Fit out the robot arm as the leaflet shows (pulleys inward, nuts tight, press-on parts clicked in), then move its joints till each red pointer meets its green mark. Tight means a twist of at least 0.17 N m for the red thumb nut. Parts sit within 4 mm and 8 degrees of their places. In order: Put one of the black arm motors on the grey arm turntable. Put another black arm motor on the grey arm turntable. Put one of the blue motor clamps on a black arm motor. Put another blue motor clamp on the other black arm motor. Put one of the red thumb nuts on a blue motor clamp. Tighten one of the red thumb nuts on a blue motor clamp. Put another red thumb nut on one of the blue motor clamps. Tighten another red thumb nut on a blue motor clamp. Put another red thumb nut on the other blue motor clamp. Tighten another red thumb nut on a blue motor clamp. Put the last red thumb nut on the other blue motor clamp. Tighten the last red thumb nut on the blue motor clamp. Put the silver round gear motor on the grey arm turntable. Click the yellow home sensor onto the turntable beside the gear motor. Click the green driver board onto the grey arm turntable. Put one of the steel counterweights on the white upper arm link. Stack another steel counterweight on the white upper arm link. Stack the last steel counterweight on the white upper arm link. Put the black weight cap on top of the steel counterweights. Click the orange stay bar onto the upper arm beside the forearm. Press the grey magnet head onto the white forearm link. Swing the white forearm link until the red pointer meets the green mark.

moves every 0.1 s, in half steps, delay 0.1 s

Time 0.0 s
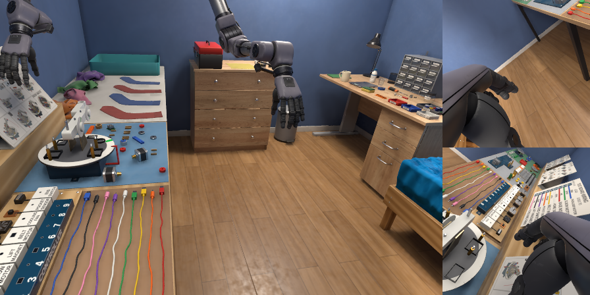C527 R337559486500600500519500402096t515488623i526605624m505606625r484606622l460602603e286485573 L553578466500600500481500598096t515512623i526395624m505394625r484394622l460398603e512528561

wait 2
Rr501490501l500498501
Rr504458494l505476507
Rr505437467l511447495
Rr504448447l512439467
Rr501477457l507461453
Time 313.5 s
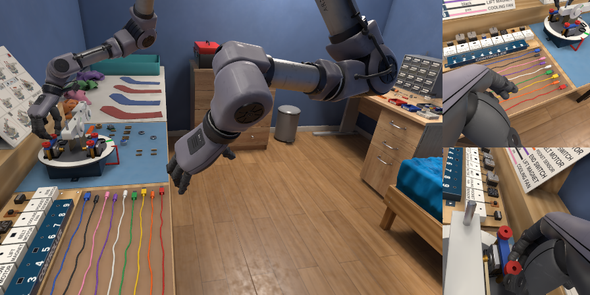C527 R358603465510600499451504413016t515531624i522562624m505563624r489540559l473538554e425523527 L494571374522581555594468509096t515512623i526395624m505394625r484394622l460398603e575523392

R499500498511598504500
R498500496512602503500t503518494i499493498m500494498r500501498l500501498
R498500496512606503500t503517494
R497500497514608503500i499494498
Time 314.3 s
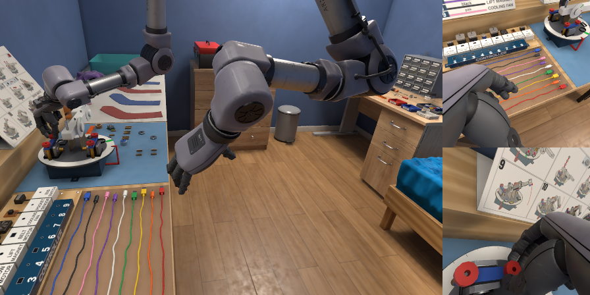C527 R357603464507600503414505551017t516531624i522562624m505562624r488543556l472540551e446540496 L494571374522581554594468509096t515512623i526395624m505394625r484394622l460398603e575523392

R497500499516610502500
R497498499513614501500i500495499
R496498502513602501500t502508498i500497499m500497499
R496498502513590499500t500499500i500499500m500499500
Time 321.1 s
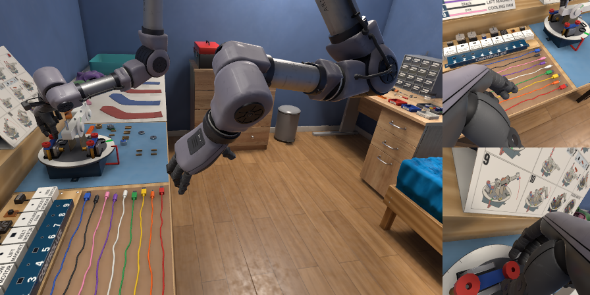C527 R357602464508600505414504551029t515525624i522569625m505569625r489540566l473537559e443541489 L494571374522581555594468509096t515512623i526395624m505394625r484394622l460398603e575523391

R500498500487390499500
R500498500486392497500
R501498502486392497500
R499498503486398497500
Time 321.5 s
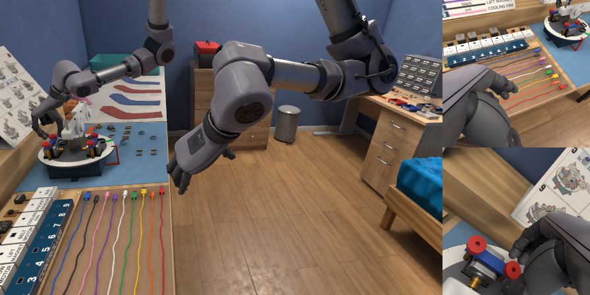C527 R358602464507600503405508471029t515525624i522569625m505569625r489540566l473537559e445535512 L494571374522581555594468509096t515512623i526395624m505394625r484394622l460398603e575523391

R499498503486402497500
R498498501486404497500
R499498503487404495500
R498498501489406494500t500499500i500499500m500501500
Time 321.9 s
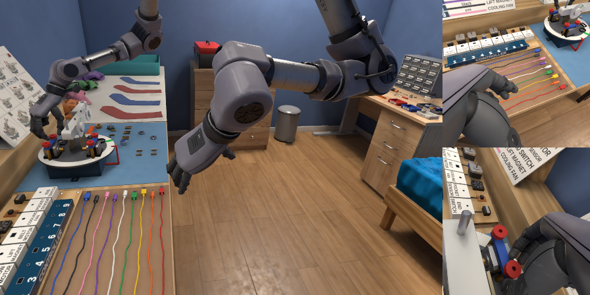C527 R358603465508600500449504414029t515525624i522569625m505569625r489540566l473537559e431525526 L494571374522581555594468509096t515512623i526395624m505394625r484394622l460398603e575523392

R496496500488400497500t500503500i500496500m500497500
R497496499487398495500t500504500i500495500m500496500
R497498499487400495500i499495500
R498500496489414496500t500504500i500496500m500496500
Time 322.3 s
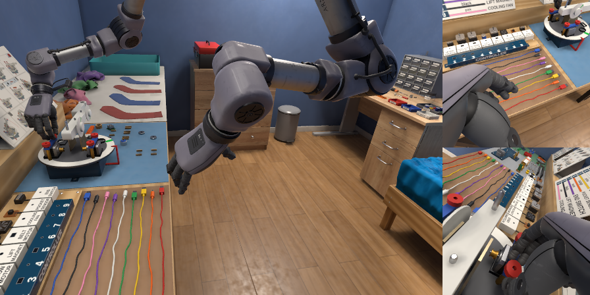C527 R358603465510599499514498401025t515527624i522566625m505567625r489540566l473537559e413523519 L494571374522581555594468509096t515512623i526395624m505394625r484394622l460398603e575523392

R501502497494460496500i500499500m500496501
R500500500504526498500t500499500i500498499m500499500
R502502504509572500500t501510497i500494498m500498498r500500499l500500499
R503502501512596502500t502518494i499489496m500494496r500500497l500500498
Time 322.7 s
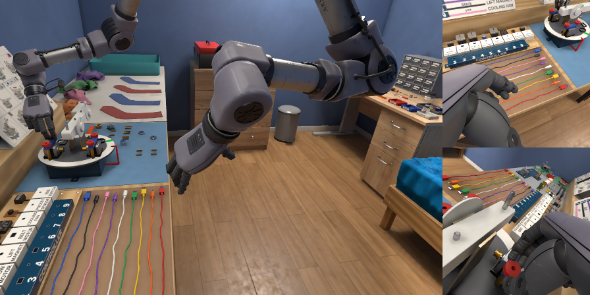C527 R357603465512599499531495405020t515528624i522564625m505564625r489540566l473537559e408524512 L494571374522581555594468509096t515512623i526395624m505394625r484394622l460398603e575523392

R502500499512602502500t503523492i499487496m500490495l500500497
R499500498509598505500m500489496r500500497
R497498499509598505500t506521493m500488496r500500497l500500498
R496498500509594505500t508521493l500500498
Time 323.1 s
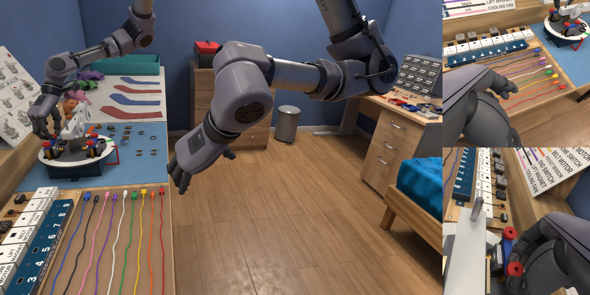C527 R358603465510599499459503409015t510532623i522560624m505564624r489540562l473537556e423522526 L494571374522581555594468509096t515512623i526395624m505394625r484394622l460398603e575523392

R495498498509596505500t510521493i499491497m500488495r500500497l500500498
R497498497511598504500t511520493i499494498m500489496r500501497l500500498
R497498497513604505500t512518494i500496498m500491496l500501498
R495500498515608504500t510516496i500499500m500491497r500501498l500501498
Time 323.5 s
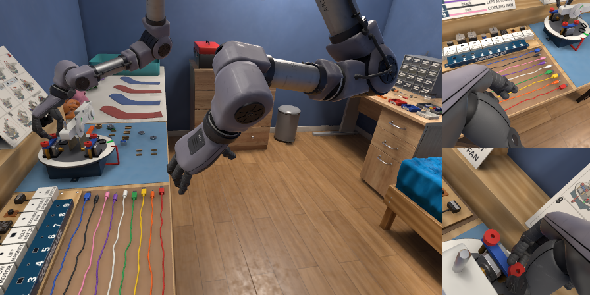C527 R358603464508600500408507461013t514533623i521556623m505565625r488541558l473537554e440530520 L494571374522581555594468509096t515512623i526395624m505394625r484394622l460398603e575523392

R496500500515608504500t504512496m500489495r500501498l500501498
R500500504514608503500t498504499i500500501m500487495
R504502505514610503500t496503499i500496499m500491497r500501499l500501499
R508502508516612502500t497501500
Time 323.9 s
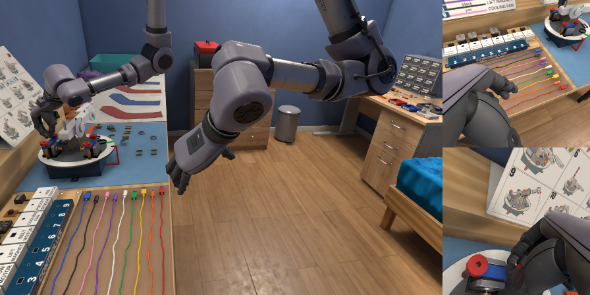C527 R356602463506600502409505540003t519543620i521556624m505566626r488542556l473539552e446539498 L493571374522581554594468509096t515512623i526395624m505394625r484394622l460398603e575523392

R512504508515608500500t498500501i500498500m500491497l500501499
R511506504514608498500t498499501i500500501l500501499
R513506505514610496500t498498501m500490497
R516506502512600497500t499496501i500504501m500491497r500500502l500500502
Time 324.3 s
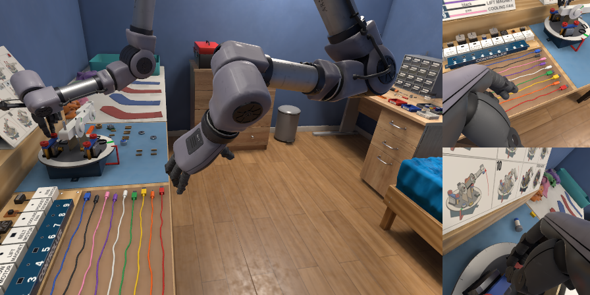C527 R355602464507600505457498590006t517541622i521554624m505570627r488543556l472540551e434540478 L493571374522581554594468509096t515512623i526395624m505394625r484394622l460398603e575523392

R518508501509580496500t499490501i501511501m500495497r500499505l501498505
R520508500507552495500t499486502i501515502m500498498r500497509l500499506
Rt499488502i502517503l500499505
Ri502520503m500495498r500499505l500499505
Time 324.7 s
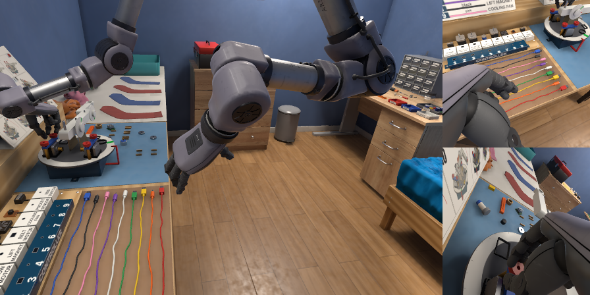C527 R354602464508599507515492599020t515530624i521554622m505574627r489540563l473538556e419536468 L493571374522581555594468509096t515512623i526395624m505394625r484394622l460398603e575523392

Ri502521503m500493497
R526508504499500494500i502523504m500491497
R535508511496476491500i502524504m500490497
R545510518494446487500i502525504m500489497
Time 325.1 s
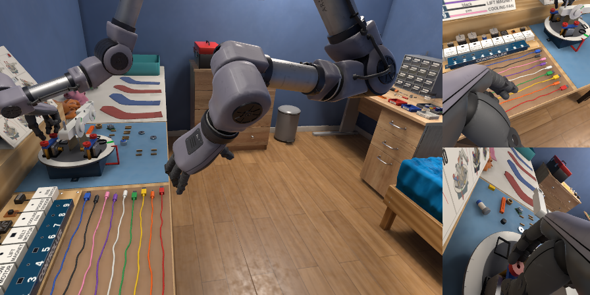C527 R354602464509599506511493599027t514525625i522559622m505575626r489540566l473537560e419536468 L493571374522581555594468509096t515512623i526395624m505394625r484394622l460398603e575523392

R545512518493420488500i502527504m500489497
R543512519491404489500i503529504m500490498
R536514517489396490500i502522503m500490498
R502502499485390496500i499492500m500500501
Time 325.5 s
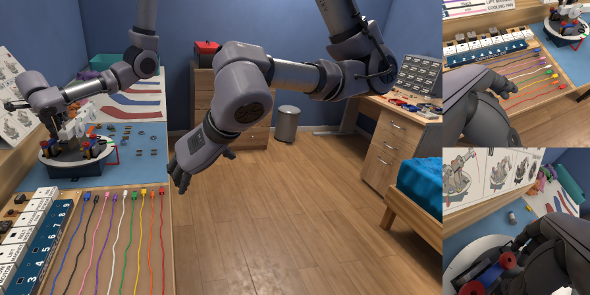C527 R360603466511599506459499591034t515525625i524582626m505565623r489540566l473537560e436540479 L494571374523581555594468509096t515512623i526395624m505394625r484394622l460398603e575523391

R495498498486390497500i498483499m500505502
R503500501484392498500m500507502
R498500496482392499500i499490499m500508503
R499500494482392499500i499489499m500507502
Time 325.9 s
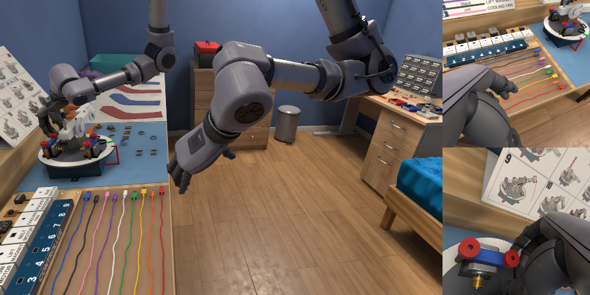C527 R360603467509600504403508521032t515525625i523577626m505567625r489540566l473537560e448539500 L494571374522581555594468509096t515512623i526395624m505394625r484394622l460398603e575523391

R506500498483392496500i499490498
R506502504483392496500t498497500i499491498m500503500
R506502504483398496500t499496500i499490498
R508502503485406496500t500498500i499490498m500498499
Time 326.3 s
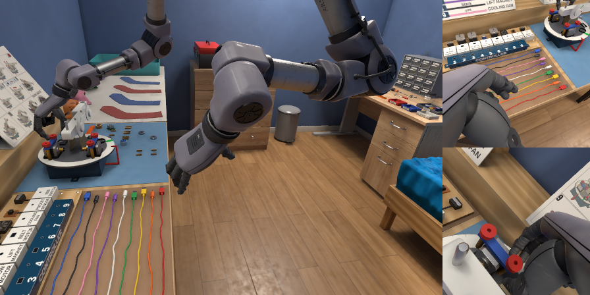C527 R359603466509600500418508443032t515525624i523572626m505573626r489540566l473537560e441530521 L493571374522581555594468509096t515512623i526395624m505394625r484394622l460398603e575523391

R507502506487410495500m500497499
R504502505487410495500t500501500m500495499
R502500506488408497500t500502500i500499500m500498499
R506500504487402495500t500505500i500501500
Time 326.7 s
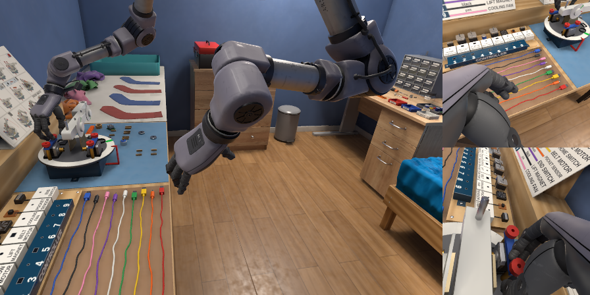C527 R359603466510599498474501403031t515524624i522566625m505575626r489540566l473537560e424521528 L493571374522581555594468509096t515512623i526395624m505394625r484394622l460398603e575523392

R512502503486398493500t500505500i500501500
R503502501487404495500t500505500
R499502498491430495500t500504500m500501500
R502502499500492496500t500504500
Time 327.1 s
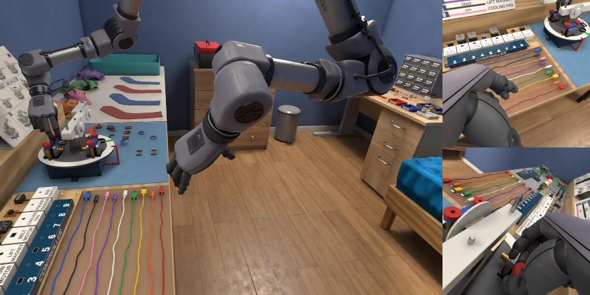C527 R360603467513599497537493407026t515529624i522568625m505572625r489540566l473537560e410523514 L494571374522581554594468509096t515512623i526395624m505394625r484394622l460398603e575523392

R503502501508550499500t500503499i500498500m500498500l500500499
R504502505513584501500t501513495i499493498m500492498r500500498l500500498
R503504503513598501500t503523490i499487496m500486496r500500497l500500497
R503504501512598502500t504527487i499485495m500485495r500500497
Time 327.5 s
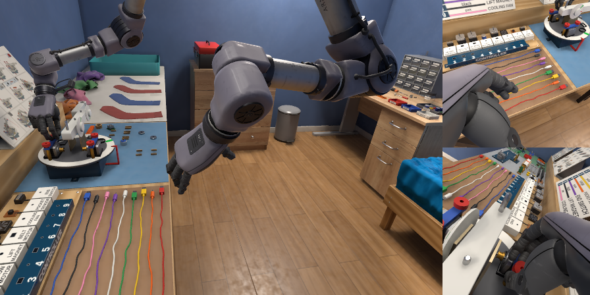C527 R360603466513599498513496401018t515535623i522566625m505570624r489540565l473537559e414522521 L494571374522581555594468509096t515512623i526395624m505394625r484394622l460398603e575523392

R501504502512596502500t503521490i499490497r500500497l500500497
R497502503512590502500r500500497
R497502503512584503500i499493498m500488497l500500498
R500502504510572502500t502512494i499490497m500489497r500500497l500500498
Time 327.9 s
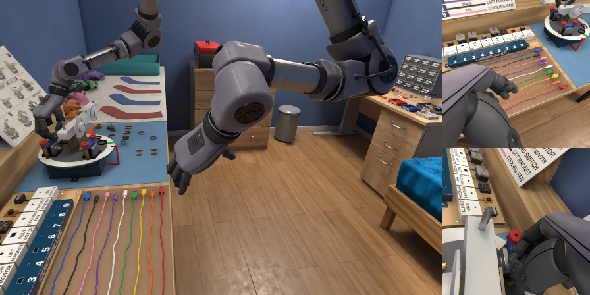C527 R360604465511599498440505421000t516551617i522558623m505564623r489540561l473537555e430523528 L494571374522581555594468509096t515512623i526395624m505394625r484394622l460398603e575523392

R502502504510562502500t502511495l500501498
R501502506510558502500t502509497i499490497r500501497l500501498
R503502507509552500500t501506498i499491497m500492497l500501498
R504502509506530499500t501502500i499492498m500493498r500501498l500501498
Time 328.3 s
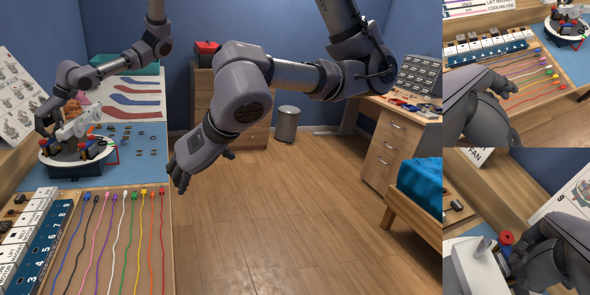C527 R360603465509600499411508456000t516552618i522559624m505563624r488541558l473538553e441530521 L494571374522581554594468509096t515512623i526395624m505394625r484394622l460398603e575523392

R504504509t499482506i500501501m500497501r500499506l500499505
Rm500496502
R502500504500500500500i500502501m500495501
Rt500494502m500494501r500500505l500500504
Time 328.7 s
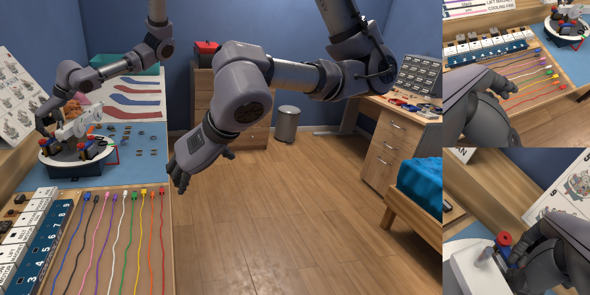C527 R360603465508600499408508463009t515537623i522559625m505563626r489540562l473537557e444532518 L493571374522581555594468509096t515512623i526395624m505394625r484394622l460398603e575523392

Rm500494499r500500503
Rm500494498
R504506505m500494498
Rt500499500m500494497
R502506504t500496500i500504500m500498498
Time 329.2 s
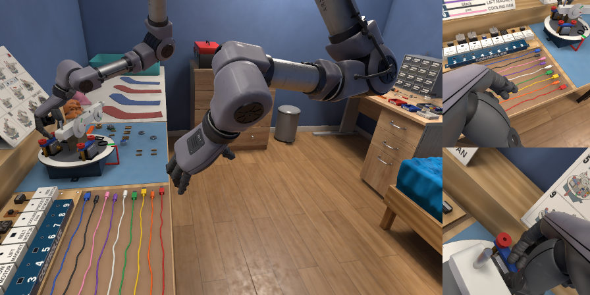C527 R359603465508600499408507462012t515534625i522560625m505562627r489540566l473537560e444532518 L493571374522581555594468509096t515512623i526395624m505394625r484394622l460398603e575523392

R499506503t500499500i500501500m500495497
R497504503t500497500i500503500m500499498
R496502506t500495499i500505500m500504498
Rt500493500i501507500m500508499
